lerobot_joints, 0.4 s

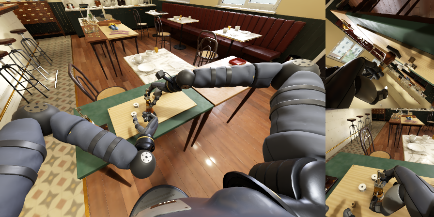R joints 101 52 -108 116 69 -33 80, 530 -79 953, -8 56 -82, 99 15 0, 43, tips 15 14 124, 24 72 126, 6 73 125, -10 41 66, -21 39 59. L joints 86 7 -115 131 -1 -108 6, 444 -17 950, 94 35 -2, -33 88 34, 31, tips 15 -24 124, 24 -70 125, 6 -70 125, -10 -40 66, -21 -39 59. Torso joints 626. Base. Camera 126 -24 1336, 64 -20 -74, -30 -95 0
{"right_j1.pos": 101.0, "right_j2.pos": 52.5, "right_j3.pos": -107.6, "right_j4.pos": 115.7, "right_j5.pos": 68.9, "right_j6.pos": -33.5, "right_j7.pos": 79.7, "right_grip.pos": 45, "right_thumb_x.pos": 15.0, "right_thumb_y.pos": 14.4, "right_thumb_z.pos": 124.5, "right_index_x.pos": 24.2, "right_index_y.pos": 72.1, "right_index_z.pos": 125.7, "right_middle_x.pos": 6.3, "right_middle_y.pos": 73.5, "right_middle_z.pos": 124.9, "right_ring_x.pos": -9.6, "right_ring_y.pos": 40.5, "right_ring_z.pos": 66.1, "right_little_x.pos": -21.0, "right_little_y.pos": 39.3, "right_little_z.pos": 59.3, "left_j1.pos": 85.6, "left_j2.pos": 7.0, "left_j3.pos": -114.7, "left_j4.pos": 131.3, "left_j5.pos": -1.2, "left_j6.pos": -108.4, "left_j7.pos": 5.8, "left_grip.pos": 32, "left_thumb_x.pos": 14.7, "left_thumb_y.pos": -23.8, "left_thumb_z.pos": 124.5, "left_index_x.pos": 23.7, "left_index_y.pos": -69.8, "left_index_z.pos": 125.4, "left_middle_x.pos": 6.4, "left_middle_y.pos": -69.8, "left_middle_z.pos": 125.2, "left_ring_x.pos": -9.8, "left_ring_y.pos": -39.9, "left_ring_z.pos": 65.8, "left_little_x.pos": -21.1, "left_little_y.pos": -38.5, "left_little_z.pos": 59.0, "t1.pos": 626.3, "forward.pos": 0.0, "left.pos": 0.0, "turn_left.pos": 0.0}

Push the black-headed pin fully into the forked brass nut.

{"right_j1.pos": 101.0, "right_j2.pos": 52.3, "right_j3.pos": -107.6, "right_j4.pos": 115.3, "right_j5.pos": 69.3, "right_j6.pos": -33.3, "right_j7.pos": 79.2, "right_grip.pos": 16, "right_thumb_x.pos": 20.1, "right_thumb_y.pos": 61.3, "right_thumb_z.pos": 107.3, "right_index_x.pos": 20.9, "right_index_y.pos": 50.9, "right_index_z.pos": 119.1, "right_middle_x.pos": 5.3, "right_middle_y.pos": 50.4, "right_middle_z.pos": 116.7, "right_ring_x.pos": -9.6, "right_ring_y.pos": 40.5, "right_ring_z.pos": 61.4, "right_little_x.pos": -21.1, "right_little_y.pos": 39.3, "right_little_z.pos": 56.0, "left_j1.pos": 85.6, "left_j2.pos": 7.0, "left_j3.pos": -114.7, "left_j4.pos": 131.3, "left_j5.pos": -1.2, "left_j6.pos": -108.4, "left_j7.pos": 5.8, "left_grip.pos": 33, "left_thumb_x.pos": 14.8, "left_thumb_y.pos": -23.8, "left_thumb_z.pos": 124.5, "left_index_x.pos": 23.7, "left_index_y.pos": -69.7, "left_index_z.pos": 125.4, "left_middle_x.pos": 6.3, "left_middle_y.pos": -69.7, "left_middle_z.pos": 125.3, "left_ring_x.pos": -9.9, "left_ring_y.pos": -39.8, "left_ring_z.pos": 65.7, "left_little_x.pos": -21.1, "left_little_y.pos": -38.8, "left_little_z.pos": 58.2, "t1.pos": 626.3, "forward.pos": 0.0, "left.pos": 0.0, "turn_left.pos": 0.0}
